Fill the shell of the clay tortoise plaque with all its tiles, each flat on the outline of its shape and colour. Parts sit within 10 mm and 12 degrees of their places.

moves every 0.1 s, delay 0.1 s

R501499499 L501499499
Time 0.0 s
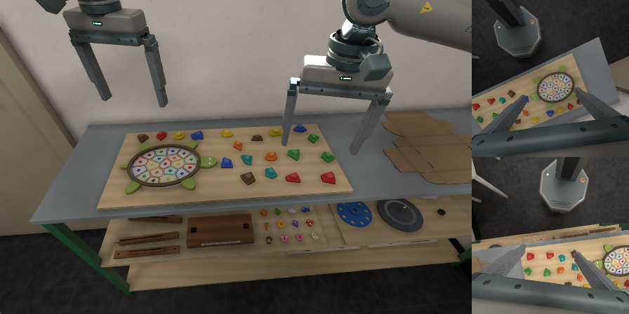C545 R542580338500600500402500520128e619528306 L442568363500600500402500520128e371515318

B504498496
B514494484
B527489470
B537485460
B542482455
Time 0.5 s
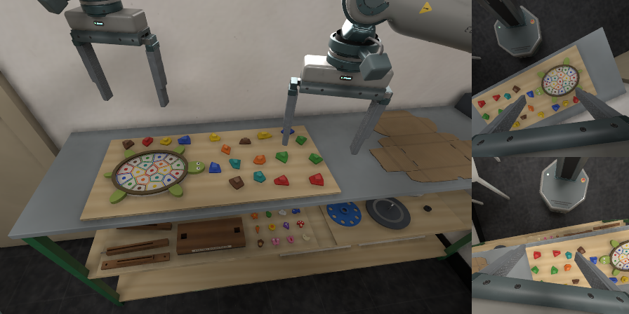C545 R543580339500600500402500520128e620529307 L443568364501600500402501520128e373515320

B542482455
L499497495 B535485461
B524490473
B510495487
hold
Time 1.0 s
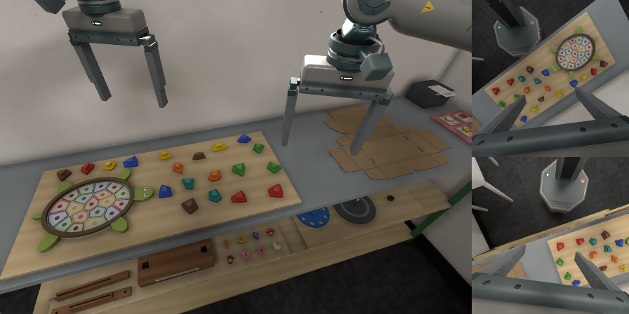C545 R542580337500600500402500520128e618528305 L442568362500600500402500520128e370515316

R497498497
hold
hold
hold
hold
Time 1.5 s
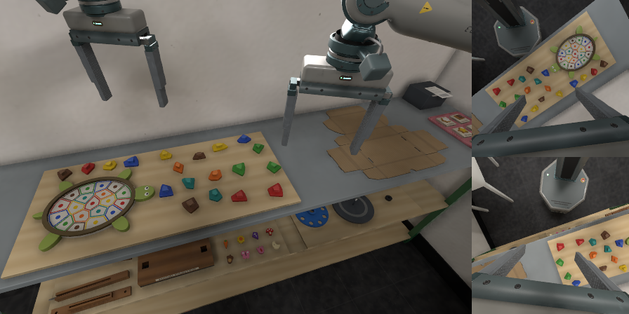C545 R542580338500600500402500520128e619528306 L442568363500600500402500520128e372515318

hold
hold
hold
hold
hold
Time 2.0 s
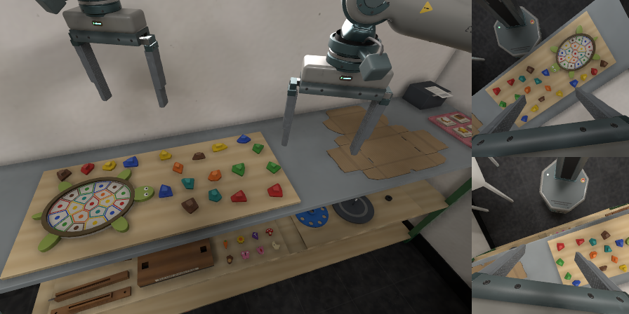C545 R542580338500600500402500520128e619528306 L442568363500600500402500520128e372515318

R509499493 L500511503500497500460
R518499485 L499527509500492500460
R535499472 L497553519500485500460
R550499462 L496574528500479500460e503529515
R560499455 L495587534500475500460e506533518
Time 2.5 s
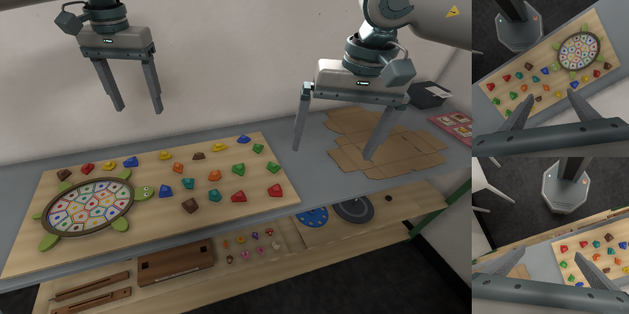C545 R551580331500600500402500520128e629529299 L441582369500600499400500506055e372521321

R562499453 L495589536501474500476e509532519
R558500455 L494585536501473500500
R551499461 L493580536501474500500
R538500470 L493571534501476500500
R526499479e519502471 L494561530501479500500
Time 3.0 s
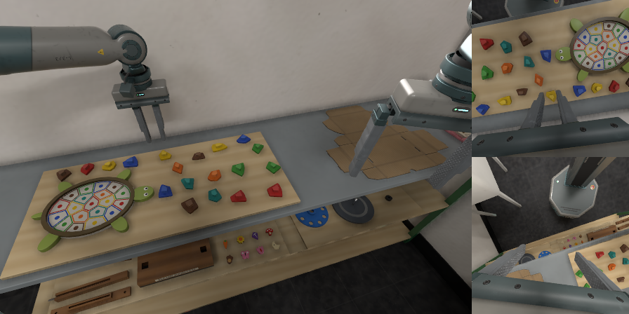C545 R574580315500600501402499520128e648533278 L438618384500600499405500469031e376535329

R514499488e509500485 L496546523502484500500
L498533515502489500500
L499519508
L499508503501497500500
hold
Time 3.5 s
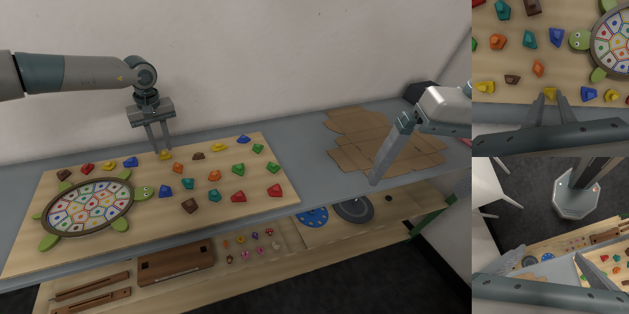C545 R577580312500600500402500520128e650533273 L437632390500600500411500454031e379542332

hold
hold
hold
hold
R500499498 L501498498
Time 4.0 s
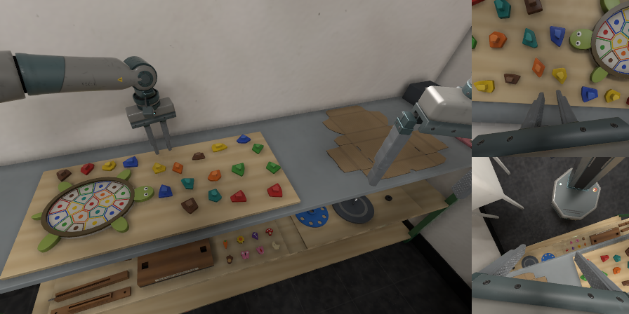C545 R577580312500600500402500520128e650533273 L437632391500600500411500454031e379542332

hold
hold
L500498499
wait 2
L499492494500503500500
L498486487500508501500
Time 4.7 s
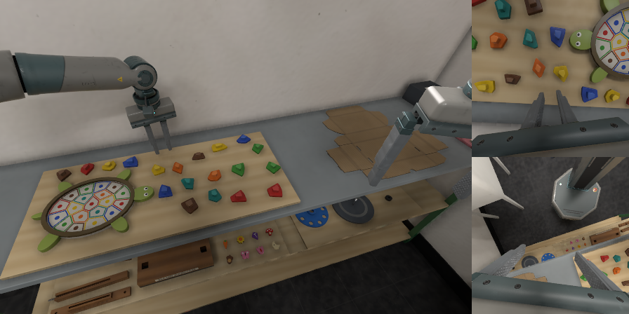C545 R577580311500600500402500520128e650533273 L437631390500600500411500454031e379541332

L496486476500516501500
L495491467500523500500
L495497464500525500500e482498485
L495502467500523500500e484501487
L496508475499518500500e490503492
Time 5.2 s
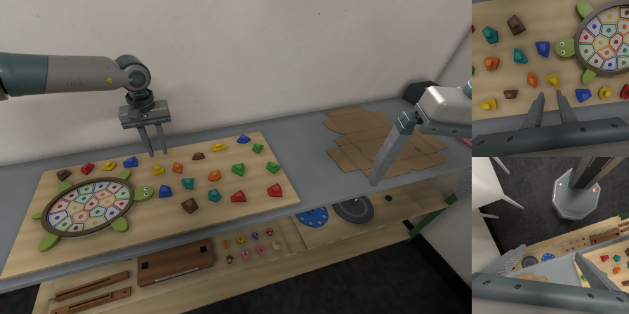C545 R577580311500600500402500520128e650533273 L436628380500600501402500479031e371540326

L498512483499512500500e494506496
L499511490499507500500e498505499
hold
hold
hold
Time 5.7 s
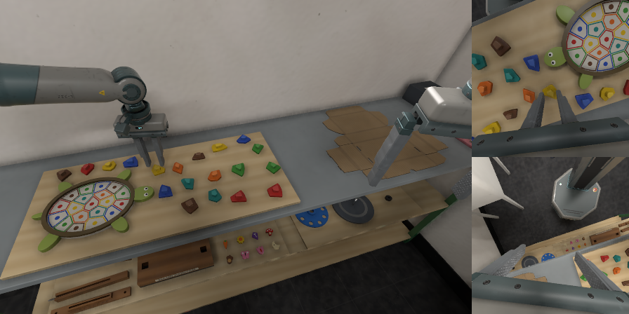C545 R577580312500600500402500520128e650533273 L435632374500600500400500493031e370541325

hold
L500506499
L500512499
L500514499
L500511499
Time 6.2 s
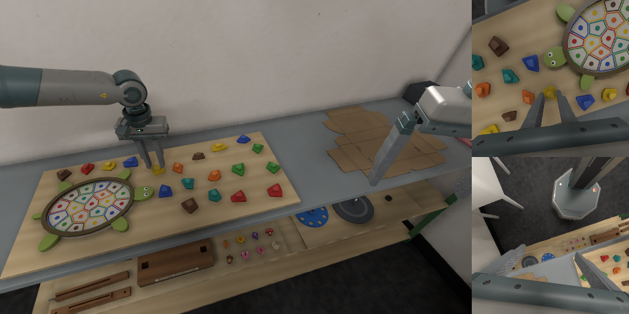C545 R577580312500600500402500520128e650533273 L435635374500600500400500493031e370543325

L500506499
L500503499
hold
hold
L500499499500500500469
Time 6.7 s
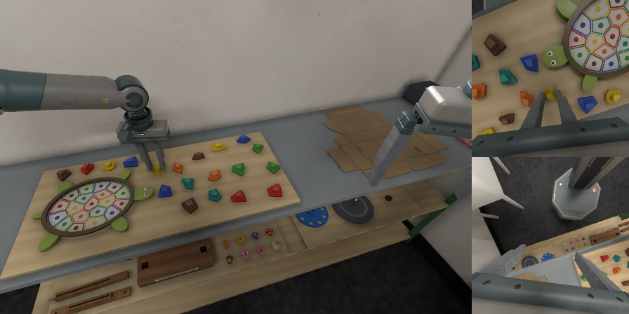C545 R577580312500600500402500520128e650533273 L435637374500600500400500493031e370544325

hold
hold
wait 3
L500487499
L499476498
L492467493501499500500
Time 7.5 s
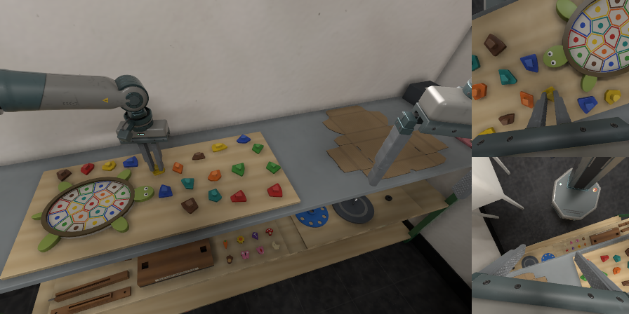C545 R577580311500600500402500520128e650533273 L435635374500600500400500493017e370542325

L482466484500498500500
L464473472500497500500e467493465
L448482460500496500500e456500450
L437490452500495500500
L434494449499494500500
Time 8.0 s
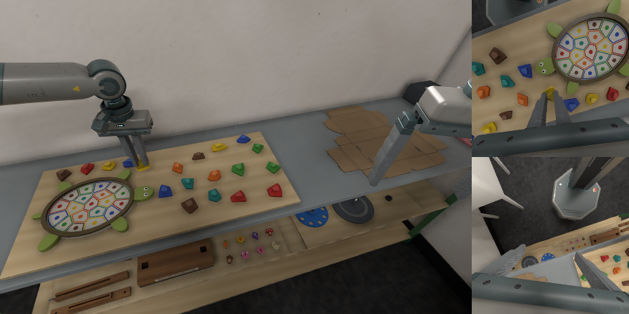C545 R577580311500600500402500520128e650533273 L422624365500600501401500489017e355541308

L433497448499494500500
L434499449499494501500
L439502453499494501500
L447503458499495501500
L460505468
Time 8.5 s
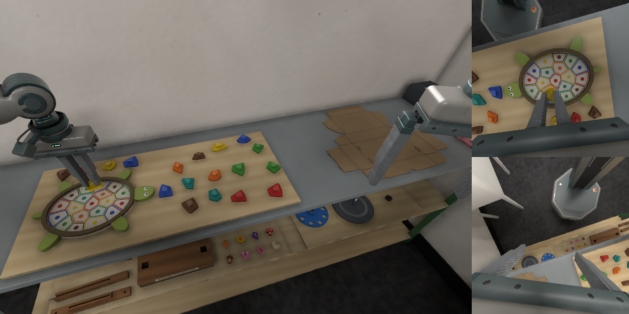C545 R578579312500600500402500520128e650533274 L395623345500600500402501481017e339552278

L473507478500498501500
L486515488
L494521495
L498518498
hold
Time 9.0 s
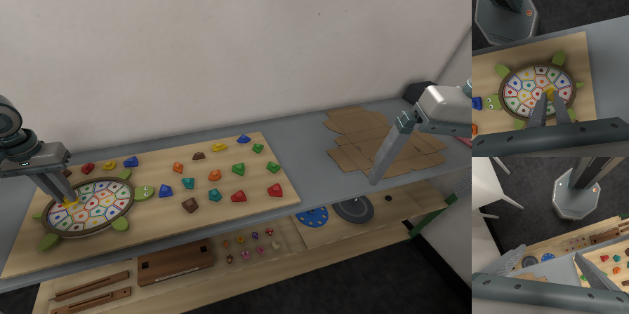C545 R578580312500600500402500520128e650533274 L386629338500600500402500478017e336555269

hold
hold
hold
hold
L501500499
L501503499
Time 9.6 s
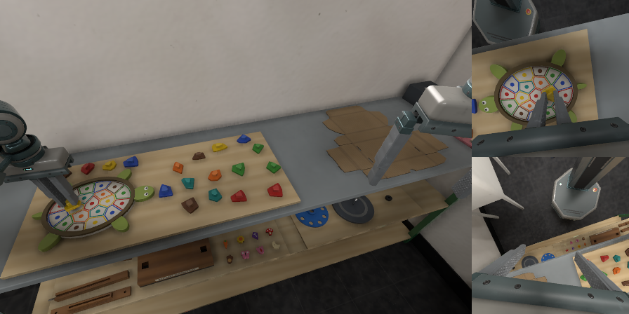C545 R578580312500600500402500520128e650533274 L386631338500600500402500478017e336555269

L500505499
L500506499
L500506499
L501506499
L501504499
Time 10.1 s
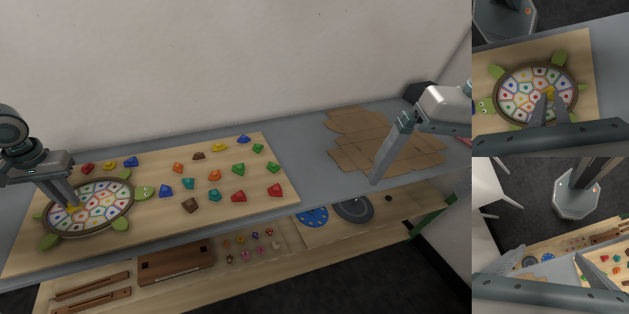C545 R578580312500600500402500520128e650533274 L386633338500600500402500478017e337555269

L501502499
L500500499500500500510
L500499499500500500507
hold
hold
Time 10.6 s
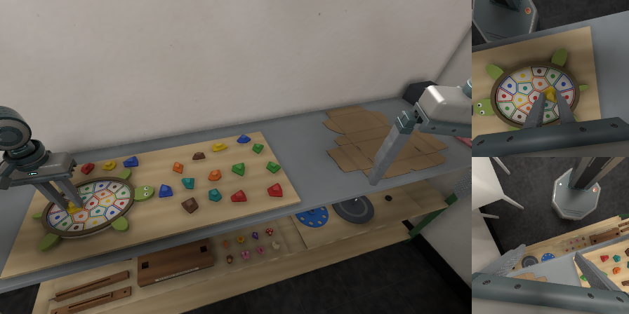C545 R578580312500600500402500520128e650533274 L386634338500600500402500478024e337555270

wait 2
L501488499
L500477500500499500500
L499476507500495500500
L496482518500488500507
L492490536500478500500
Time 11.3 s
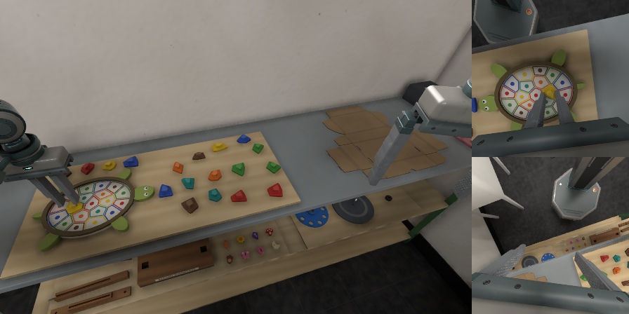C545 R578580312500600500402500520128e650533274 L385629339500600500403500475024e337555271

L488493552500469500500
L486495562500463500500e516482547
L485497565501460500500e519481549
L486501561501463500500e520482547
L488504553501467501500
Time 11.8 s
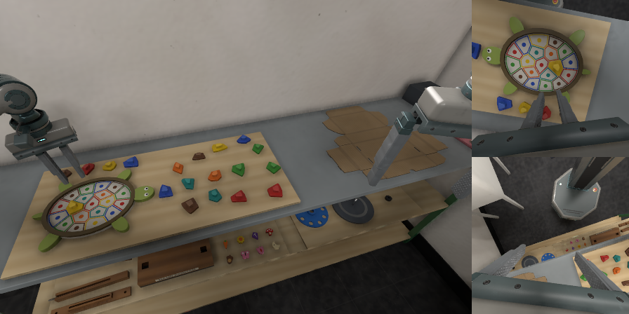C545 R577580312500600500402500520128e650534274 L380627362501600499425500434031e343549288

L490510540501475501500
L494513527501483501500
L496512514
L499506506501496500500
hold
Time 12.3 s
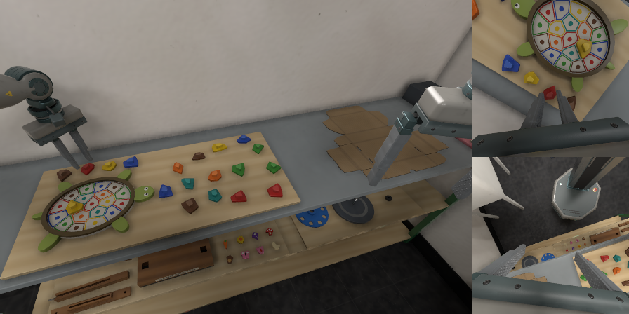C545 R577580312500600500402500520128e650533273 L377632376500600499447499415031e348547298

hold
hold
hold
hold
L500505498
L501511499
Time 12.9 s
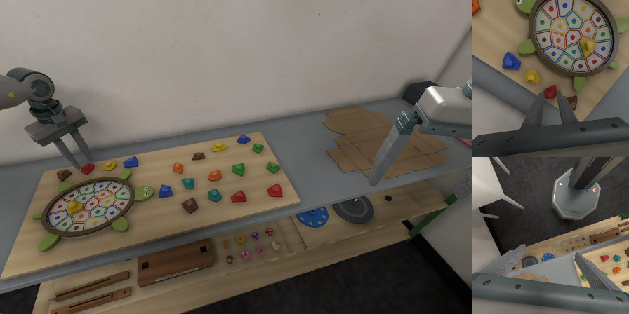C545 R577580312500600500402500520128e650533273 L377632376500600500448500415031e348547298

L501513499500499500500
L501510499
L500506499
hold
hold
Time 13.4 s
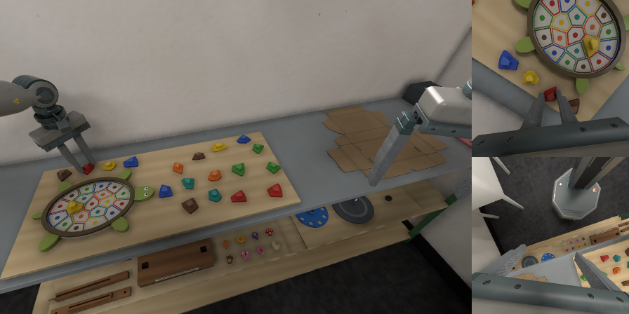C545 R577580312500600500402500520128e650533273 L377637376500600500448500414031e348548298

hold
L501499499500500501469
hold
hold
hold
hold
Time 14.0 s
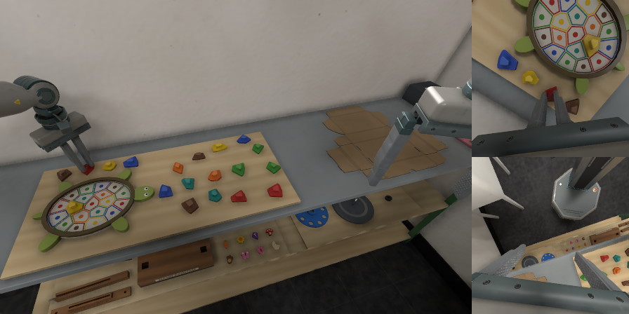C545 R577580312500600500402500520128e650533273 L377637376500600500448499414016e348548299

hold
L501487499
L501476499501499500500
L502467497501494500500
L503468493500486500500
L506476488500473500500
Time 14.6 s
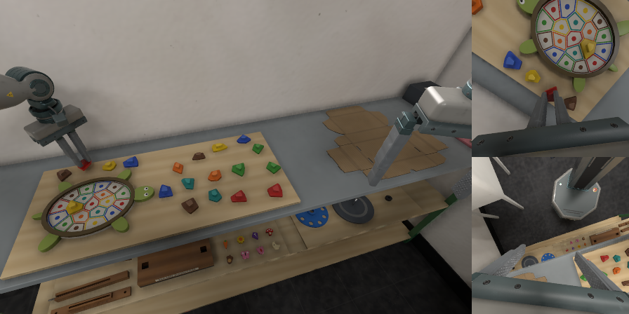C545 R577580312500600500402500520128e650533273 L377628375500600500454500411016e347547297

L509486483500461499500
L511493480500453500500e495500490
L511496479500450500500e495500490
L511496479500449500500e496499491
L512496479500449499500
